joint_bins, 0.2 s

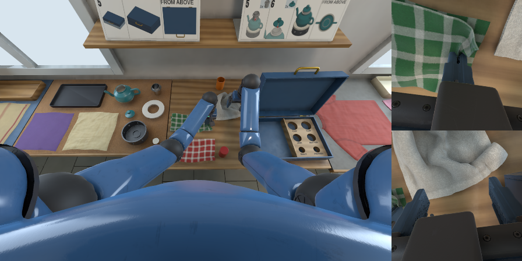R joints 3 24 92 1 -103 -3, 607 -239 110, 21 0 -98, 0 -100 0, 90. L joints -31 32 61 0 -93 31, 545 -69 14, 0 0 -100, 0 -100 0, 2. Torso joints 678. Base. Head 0 63. Camera 93 0 784, 45 0 -89, 0 -100 0

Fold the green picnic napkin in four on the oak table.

128 128 128 128 128 128 243 128 128 129 128 127 128 2 128 128 128 128 128 128
